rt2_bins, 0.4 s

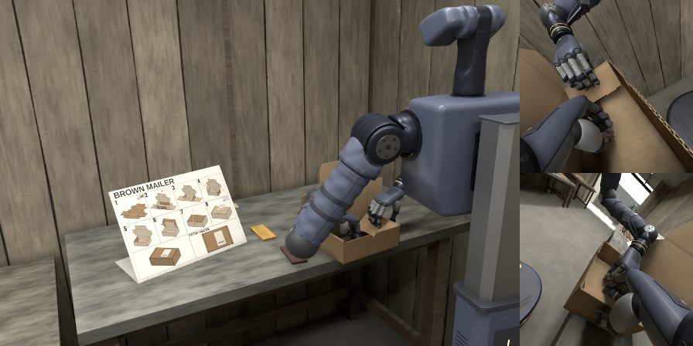R 422 -7 862, -3 19 -98, -20 96 20, 33, tips 17 25 123, 21 72 125, 4 75 124, -13 74 122, -27 76 109. L 410 122 816, -7 -12 -99, -26 96 -10, 1, tips 16 -41 122, 21 -59 125, 4 -56 124, -12 -60 122, -27 -62 109. Base. Camera -893 743 1522, 93 -22 -30, -24 -97 -4

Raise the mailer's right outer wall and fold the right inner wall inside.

0 129 126 121 111 124 131 210 128 127 128 128 128 128 128 126 128 128 124 128 128 124 128 128 128 128 128 128 128 234 128 128 128 128 128 128 128 128 128 128 128 128 128 128 128 128 128 128
